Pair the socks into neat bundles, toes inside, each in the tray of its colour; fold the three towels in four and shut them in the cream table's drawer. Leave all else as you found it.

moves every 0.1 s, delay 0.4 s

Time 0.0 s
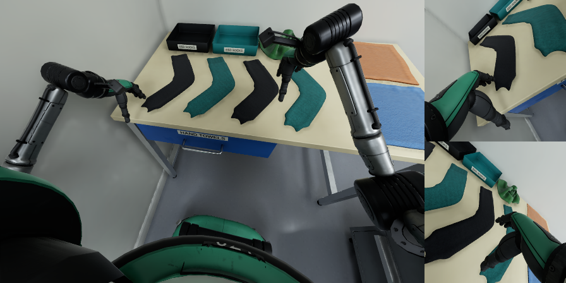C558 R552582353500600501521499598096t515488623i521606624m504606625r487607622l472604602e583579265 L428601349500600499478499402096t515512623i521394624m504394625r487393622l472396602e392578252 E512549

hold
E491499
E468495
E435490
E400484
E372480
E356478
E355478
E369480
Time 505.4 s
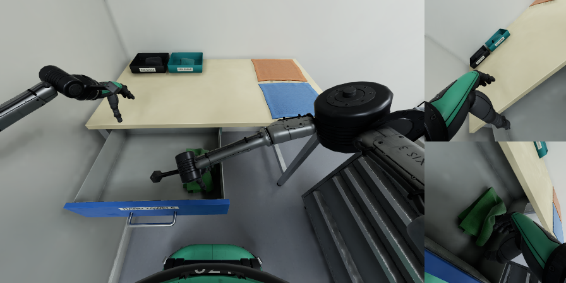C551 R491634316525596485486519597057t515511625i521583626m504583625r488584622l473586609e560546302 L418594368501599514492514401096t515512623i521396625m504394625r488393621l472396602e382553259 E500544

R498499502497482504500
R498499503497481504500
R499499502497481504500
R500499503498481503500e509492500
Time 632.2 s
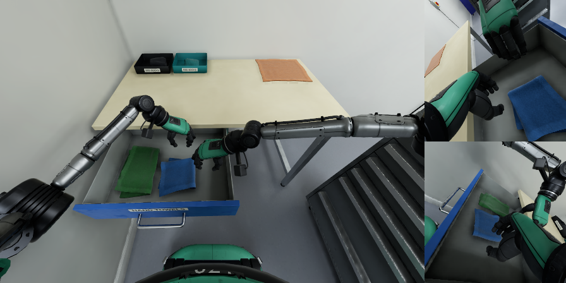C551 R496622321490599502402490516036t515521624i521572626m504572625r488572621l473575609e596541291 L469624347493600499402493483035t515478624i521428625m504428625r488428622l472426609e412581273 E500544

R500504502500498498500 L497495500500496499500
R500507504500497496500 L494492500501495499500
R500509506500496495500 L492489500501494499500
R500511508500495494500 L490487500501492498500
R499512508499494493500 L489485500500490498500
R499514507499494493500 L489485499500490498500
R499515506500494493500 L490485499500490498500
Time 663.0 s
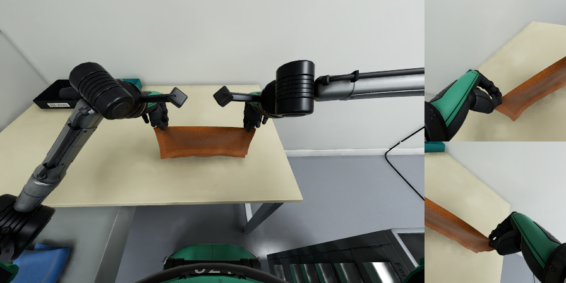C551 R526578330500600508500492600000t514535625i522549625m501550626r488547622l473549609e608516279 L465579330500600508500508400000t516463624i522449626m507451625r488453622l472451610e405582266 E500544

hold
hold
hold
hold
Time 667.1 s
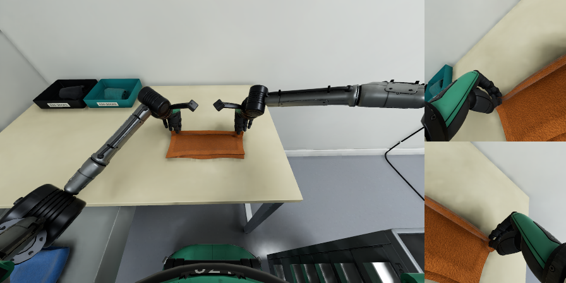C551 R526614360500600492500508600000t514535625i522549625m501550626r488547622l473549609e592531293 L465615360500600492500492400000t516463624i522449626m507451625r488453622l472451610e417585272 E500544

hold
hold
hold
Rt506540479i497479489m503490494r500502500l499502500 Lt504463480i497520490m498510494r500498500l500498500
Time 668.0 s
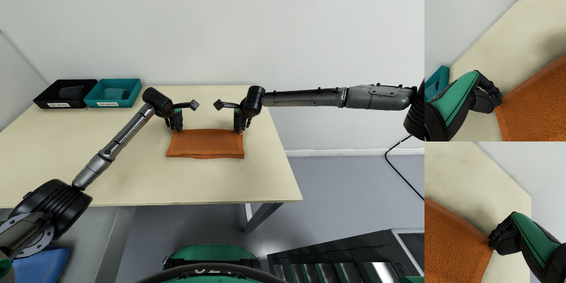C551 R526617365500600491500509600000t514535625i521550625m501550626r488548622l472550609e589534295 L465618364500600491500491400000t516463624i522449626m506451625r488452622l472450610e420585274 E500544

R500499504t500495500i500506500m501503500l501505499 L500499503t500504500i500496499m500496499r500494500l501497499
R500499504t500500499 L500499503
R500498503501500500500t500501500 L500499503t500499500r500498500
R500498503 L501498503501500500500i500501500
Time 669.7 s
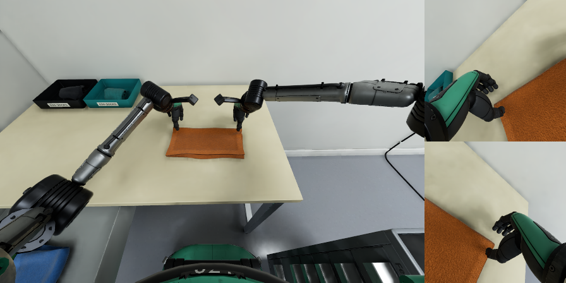C551 R526612368500600495496505600048t515516624i521578626m504578626r488578621l473580609e590532295 L465613368500600495496495400047t515484624i521422625m504422625r488421622l472419609e420583276 E500544

R494492484501480501500e513496491 L504492499501520499500
R494493482501480501500e511496492 L504494498500520500500
R493495481500480500500 L505495498501520500500
R492496482500480500500 L506496498501520499500
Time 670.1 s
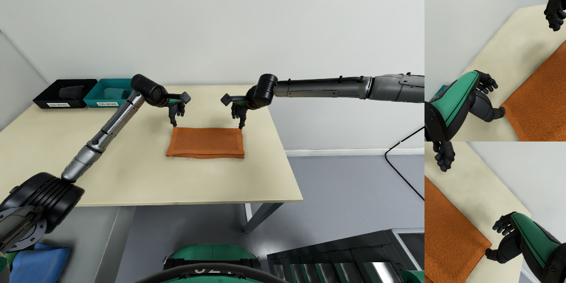C551 R526606365500600498473502596049t515515624i521579626m504579626r488579621l473582609e595529292 L465608368499600498473497404049t515485624i521421625m504422625r488421622l472419609e416580277 E500544

R491498483500480501500 L506498498500520499500
R491498484501479501500 L507498498500520500500
R489500485500480501500 L509499498500520500500
R486500485500480501500 L511500498501520499500
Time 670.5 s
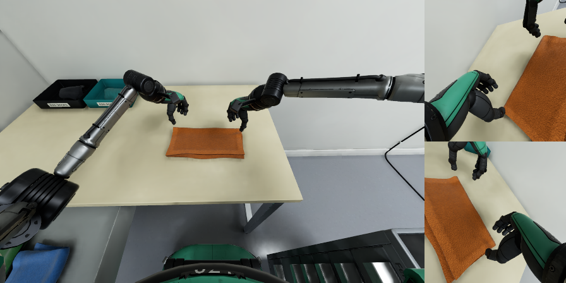C551 R523604358501600499447501585049t515515624i521579626m504579626r488579621l473582609e600527289 L467605367499600499447499415049t515485624i521421625m504422625r488421622l472419609e414578278 E500544

R481501484500480501500 L514501497500520499500
R478501484500480501500e494505505 L517502497500521500500
R476503485500480500500e488506509 L520502497500521500500
R475503486500480500500e486508510 L521503497500520500500
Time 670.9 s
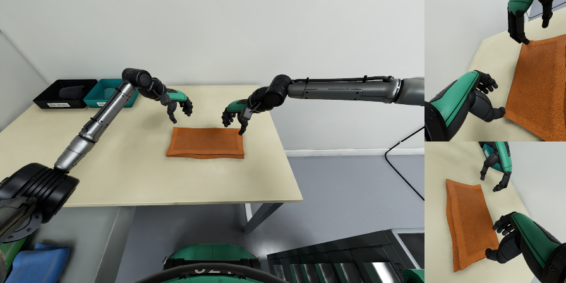C551 R519603352500600500426500567049t515515624i521579626m504579626r488579621l473582609e602528287 L470604367500600500426500433049t515485624i521421625m504422625r488421622l472419609e415576280 E500544

R473503487500480501500 L522503497500520499500
R474505488500480501500 L522505496500520500500
R475506490500480500500 L521505496500520500500
R476507493500481500500 L520507497500519500500
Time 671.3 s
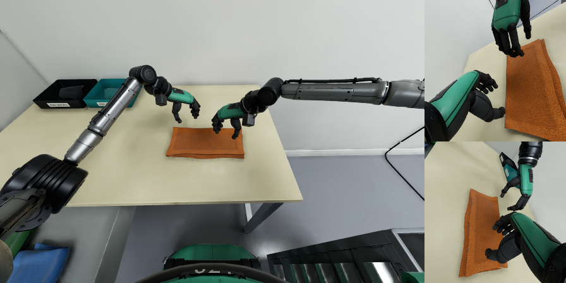C551 R511604345499600500410499544049t515515624i521579626m504579626r488579621l473582609e599531289 L476605366500600500410500457049t515485624i521421625m504422625r488421622l472419609e420574284 E500544

R478511495500485501500 L516511498500515499500
R483517497500490501500 L513517498500510500500
R488519498500495500500 L509518499500506500500
R492516500500497500500e489507504 L507516499
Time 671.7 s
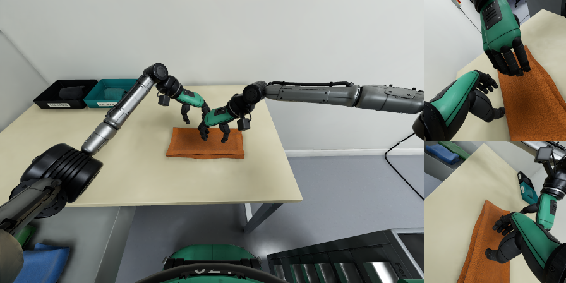C551 R501606341499600500402499518049t515515624i521579626m504579626r488579621l473582609e592536293 L485607364501600500401501483049t515485624i521421625m504422625r488421622l472419609e428572289 E500544

R496510500 L504510499500501500500
hold
hold
hold
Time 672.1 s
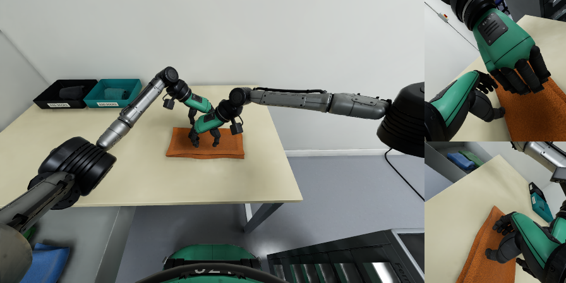C551 R494612339498600499400499502049t515515624i521579626m504579626r488579621l473582609e585542296 L490613364502600500400502499049t515485624i521421625m504422625r488421622l472419609e434570292 E500544

R500503500 L499503500
R499507500 L499507499
R499509500 L500510499
R500509500 L500510498
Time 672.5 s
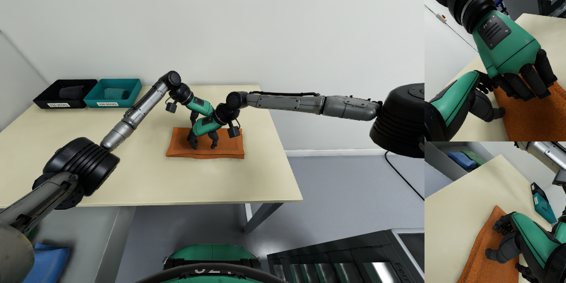C551 R492614339498600499400498501049t515515624i521579626m504579626r488579621l473582609e584543297 L492615364502600500400502500049t515485624i521421625m504422625r488421622l472419609e436571292 E500544

R500509499 L500509498
R500509499 L500509498m500499501
hold
R500503500 L500504500
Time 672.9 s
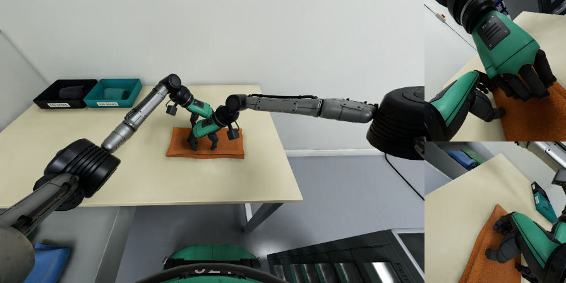C551 R492617339498600499400498501049t515515624i521579626m504579626r488579621l473582609e583544297 L491618364502600500400502500049t515485624i521421625m504422625r488421622l472419609e436571291 E500544

hold
hold
L500503500500500500500
Lm499498501
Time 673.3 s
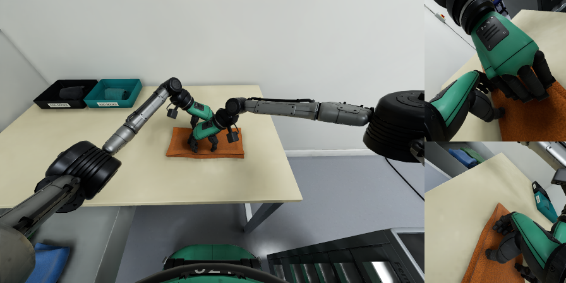C550 R492619340498600500400498501049t515514624i521579626m504579625r488579621l473582609e583546297 L491620363502600500400502500048t515485624i521421625m504422625r488421622l472419609e436572291 E500544

Ri501500499 Li500499501
Rt500506500i500495500m500495500r500495500l500494500 Lt501495500i500505500m500504500r500505500l500505500
hold
Rt500505500m500495500r500495500l500494500 Lt500495500i500505500m500505500r500505500l500505500
Rt501504500i500495500m500495500r500495500l500494500 Lt500496500i500505500m500504500r500505500l500505500
Rt501504500i500494500m500495500r500495500l500494500 Lt500496500m500504500r500505500l500505500
Rm500495500r500495500l500495500 Lt500496500i500505500m500504500r500505500l500505500
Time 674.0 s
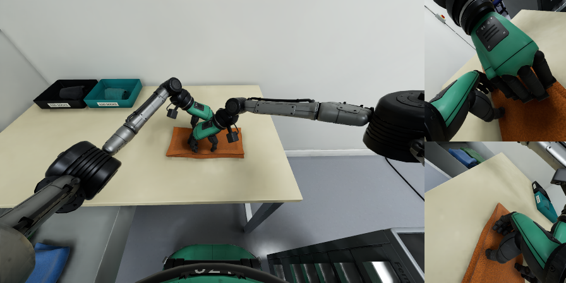C550 R492619340498600500400498501046t515516624i521577625m504577625r488577621l473579609e582546297 L492620363502600501400502501045t515484624i521423625m504424625r488423622l472421609e436572291 E500544

Rt500505500i500494500m500495500r500495500l500495500 Lt500496500i500505500m500504501r500505500l500505500
Rt500505500i500494500m500495500r500495500l500495500 Lt500496500i500505500m500504501r500505500l500505500
Rt500505500i500494500m500495500r500495500l500495500 Lt500495500i500506500m500504500r500505500l500505500
Rt500505500i500494500m500495500r500495500l500495500 Lt500495500i500506500m500505500r500506500l500505500
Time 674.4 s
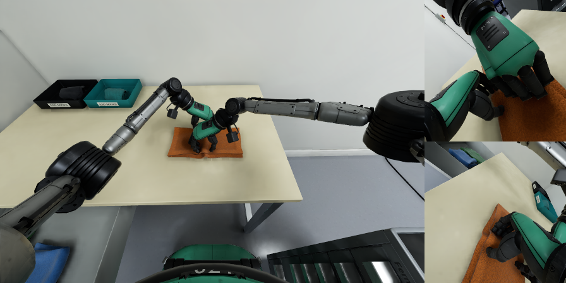C551 R492619340498600500400498501037t515519624i521571626m504571625r488571621l473571609e582546297 L492620363502600500400502500037t515480624i521428625m504429625r488429622l472428609e436572291 E500544

Rt501505500i500494500m500495500r500495500l500496500 L499504500t500495500i500506500m500505500r500506500l500505500
Rt501506500i500494500m500495500r500495500l500496500 Lt500495500i500506500r500506500l500505500
Rt501506500i500493500m500495500r500495500l500496500 Lt500494500i500507500m500505500r500506500l500505500
Rt500506499i500493499m500495500r500495500l500496500 Lt500494500i500507499m500505500r500506500l500505500
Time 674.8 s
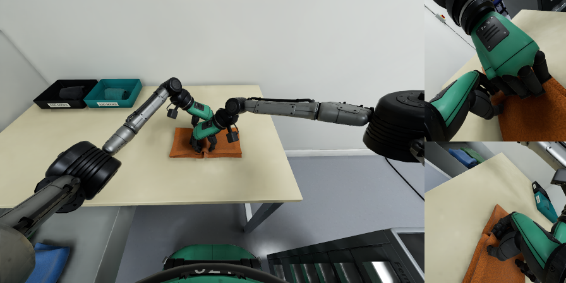C550 R492619340498600500400498501027t514523624i521565626m504565625r488565622l473565609e582546297 L492620363502600500400502500028t515477624i521433626m504434625r488435622l472433609e436572291 E500544

Rt500507500i500492499m500495500r500495500l500496500 Lt500494500i500508499r500506500l500505500
Ri500492499m500495500r500495500l500496500 Lt500493499i500508499m500504500r500506500l500505500
Rt501502500m500495500r500495500l500496500 Lt500492499m500505500r500506500l501505500
Ri500497499m500495500r500494500l500496500 Lt500497499i500503499r500506500l501505500
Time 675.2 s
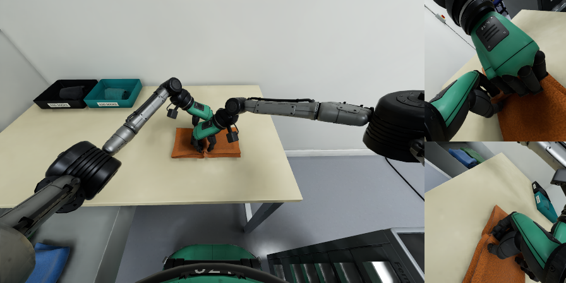C550 R492619340498600500400498501017t515528625i521558626m504560625r488559622l473560609e582546297 L492620364502600501400502500018t515472625i521439626m504439625r488443622l472440609e436572291 E500544

Rm500494500r500494500l500495500 Lm500505500l500505500
Rm500494499r500494499l500495500 Lm500506499l500505500
Rm500493499r500496499l500495500 Lm500506499l500503500
Rt502513497i499493498m500496498l500497500 Lt501488497i500506498m500503498r500498499l500499500
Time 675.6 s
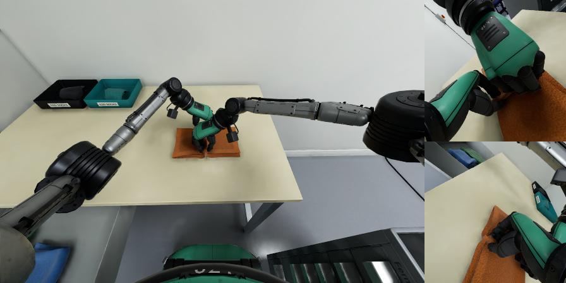C550 R492619340498600500400498501012t514528625i521555627m504555626r488553622l473555609e582546297 L492620364502600501400502500011t515470625i521444626m504443626r488450622l472446609e436572291 E500544

Rt504529490i499484494m501493495 Lt503472490i499514494m500506496
Rt506543481i498477490m501489493 Lt505459481i498521490m500510494r500498500
Rt507543478i498476488m501487493 Lt505459479i498523489m501511494
hold
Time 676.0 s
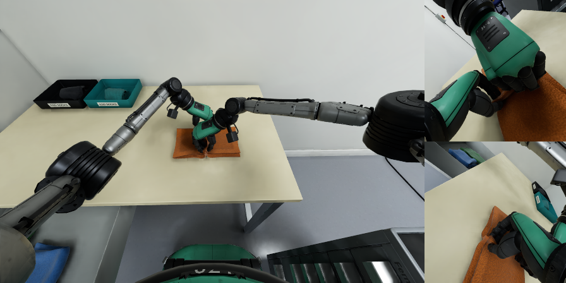C550 R492619340498600500400498501010t514527625i521554626m504551627r487548622l473550609e582546297 L492620363502600501400502500011t515471625i521444626m504446626r488453622l472451609e436572291 E500544

Rt506541479i497476488m501486493 Lm501512494r500501500l500501500
Rt507541478i498475487m501485492 Lt504462479i498524489m500513494r500502500l500502500
Rt507542478
Ri497474487 L499503501t505461479m501514494
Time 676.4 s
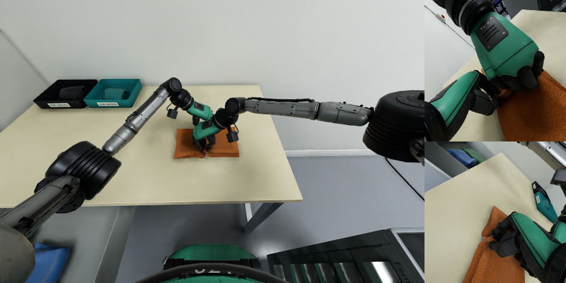C551 R492619340498600500400498501004t514534624i521552626m504552626r487548622l473549609e582546297 L492620363502600500400502500004t516464623i522445625m504445625r488451622l472449609e436572291 E500544

Li498525488
hold
Lt505460478m504513494
Lt505459478i498525488m504513494
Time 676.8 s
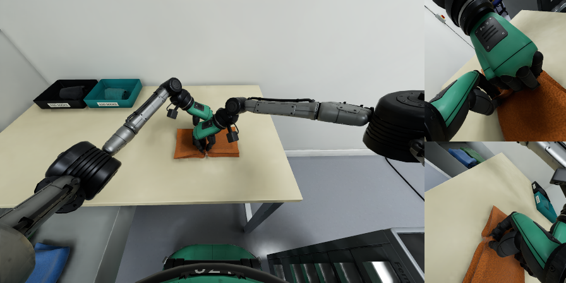C550 R492619340498600500400498501003t515534624i521552626m506553626r487549622l473549609e582546297 L492620363502600500400502501003t516464624i521445626m503446625r488453622l472450609e436573291 E500544

Li497525488
Lm502514493
Li497526488
Lm502515493
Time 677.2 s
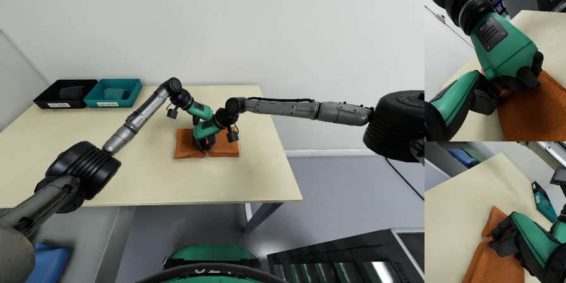C551 R492619340498600500400498501003t515534624i522552626m507553626r487548622l473549609e582546297 L492620363502600500400502501003t516464624i522446626m502447626r488453622l472451609e436572291 E500544

Lt504459477
Lt504458477i496526487
Lt505457477i496527487
Lm504514493
hold
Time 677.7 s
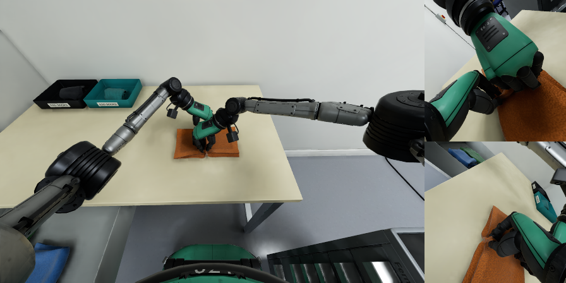C551 R492619340498600500400498501003t515534624i522552626m507553626r487549622l473549609e582546297 L492620363502600500400502500002t516464624i522446626m502448626r488453622l472451609e436572291 E500544

Lt505456476
Lm503515492
hold
hold
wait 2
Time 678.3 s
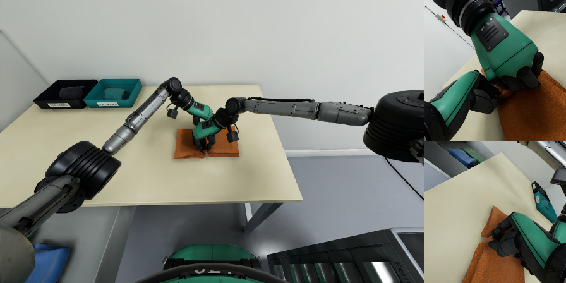C551 R492619340498600500400498501003t515534624i522552626m507553626r487549622l473549609e582546297 L492620363502600500400502501002t517465625i522447626m502448626r488453622l472451609e436572291 E500544

R500500499 L499501500
R500496499 L499497500
R500491499 L499491500
R501485499m498484492 L499485501
R500479498 L499479500
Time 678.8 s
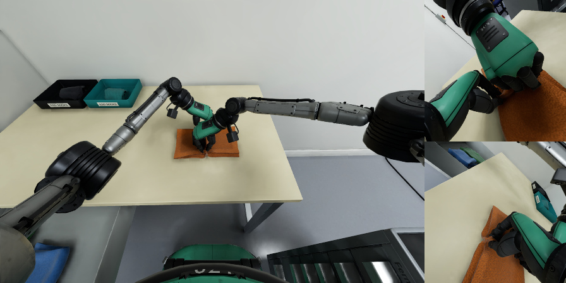C551 R492619340498600500400498501003t515534624i522552626m507553626r487549622l473549609e582546297 L492620363502600500400502500002t518464625i522447627m506448627r488453622l472451609e436572291 E500544

R500476498e504485500 L500476500
R500475499 L500475500
R500476499 L500475501
R500476498 L500476500
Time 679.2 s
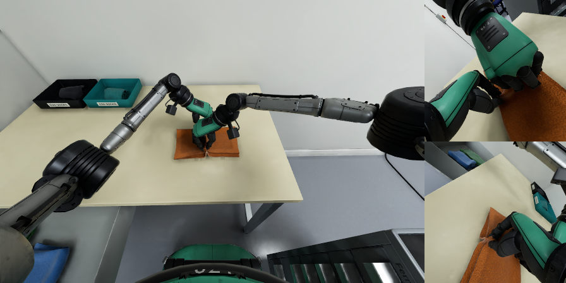C551 R492615339498600500400498501003t515534624i522552626m507553627r487549622l473549609e583544297 L492616363502600500400502500002t518464625i522447627m506448627r488453622l472451609e435572291 E500544

R500476498 L500475500
R500476498 L500475500
R500476498 L500475499
R501475498e503486499 L500475499
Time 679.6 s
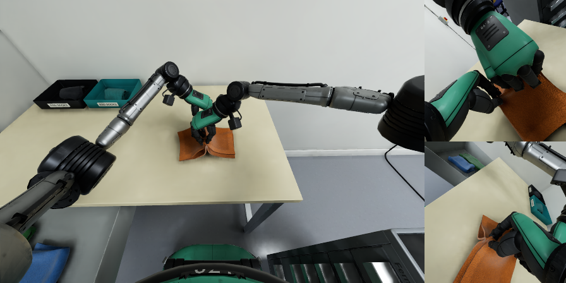C551 R492605339498600500400498501003t515534624i522552626m507552627r487549622l473549609e585539297 L492607363502600500400502500002t518464625i522447627m506447627r488453622l472451609e434570292 E500544

R501476497e503485499 L501474499
R501476497 L501474499
R501476497500499500500 L501475498500499500500
R501475497 L500475498e496489504
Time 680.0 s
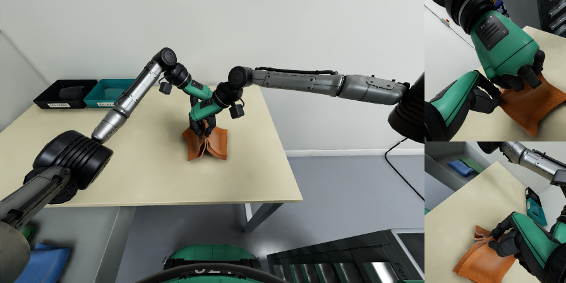C551 R492596338498600500400498501003t515534624i522552626m507552627r487549622l473549609e586535297 L492597363502600500400502501002t518464625i522447627m506447627r488453622l472451609e433567293 E500544

R500475497 L501475498
R500478497 L501477498
R501481497 L501480498
R501486498 L501485498
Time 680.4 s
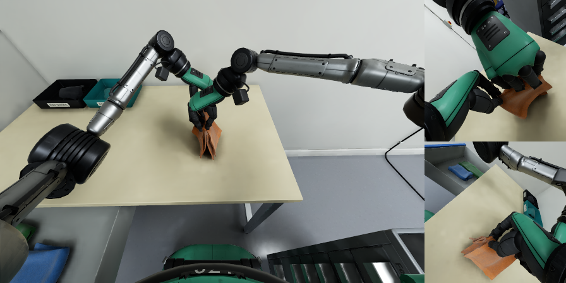C551 R493586337498600500400498500003t515534624i522552626m507552627r487549622l473549609e588530296 L492587362502600500400502500002t518464625i522447627m506447627r488453622l472451609e433564294 E500544

R500489498 L501488499
hold
L500497500
hold
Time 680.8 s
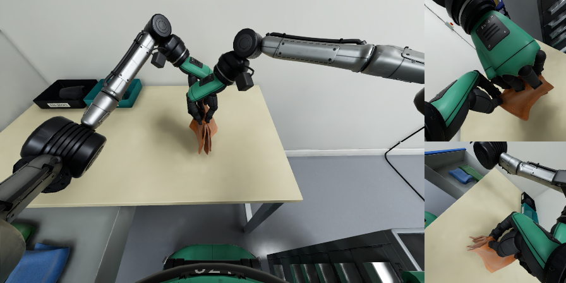C551 R493578337498600500400498500003t515534624i522552626m507553627r487549622l473549609e589527295 L492579361502600500400502500002t518464625i522447627m506447627r488453622l472451609e432560296 E500544

hold
hold
hold
hold
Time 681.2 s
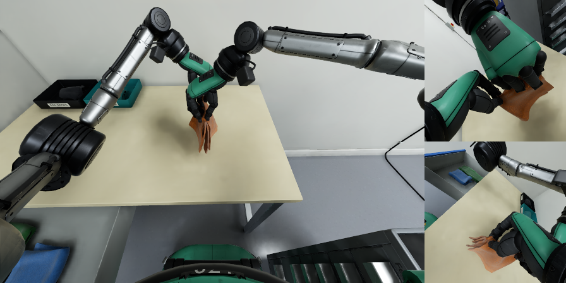C551 R493576336498600500400498500003t515534624i522552626m507552627r487549622l473549609e589526295 L493577361502600500400502500002t518464625i522447627m506447627r488453622l472451609e432559296 E500544

hold
hold
hold
hold
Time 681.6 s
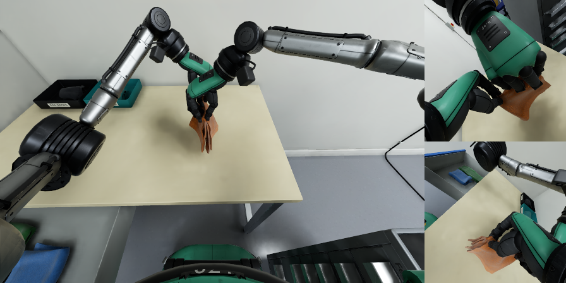C551 R493576336498600500400498500003t515534624i522552626m507552627r487549622l473549609e589526295 L493577361502600500400502500002t518464625i522447627m506447627r488453622l472451609e432559296 E500544

hold
B499500500
B494500500
B484500500
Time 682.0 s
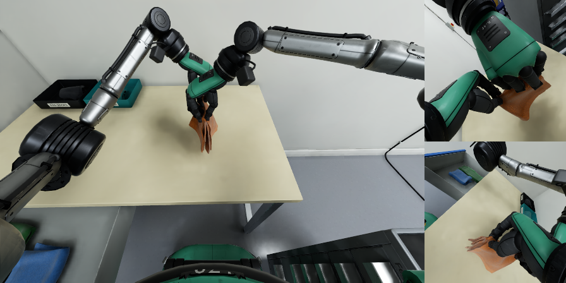C551 R493576336498600500400498500003t515534624i522552626m507552627r487549622l473549609e589526295 L493577361502600500400502500002t518464625i522447627m506447627r488453622l472451609e432559296 E500544

B472501500
B461501500
R500497494 B451501500
B442501500
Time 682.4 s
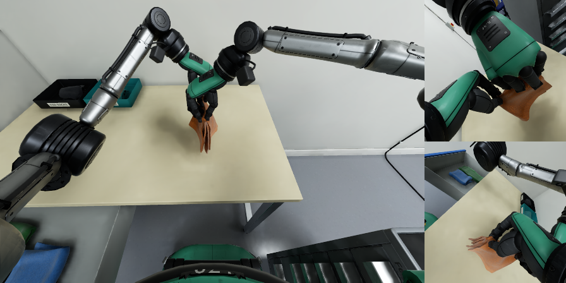C551 R493576336498600499400498500003t515534624i522552626m507552627r487549622l473549609e589526295 L493577360502600500400502500002t518464625i522447627m506447627r488453622l472451609e432559296 E500544

B435501500
B431501500
B429501500
B428501500
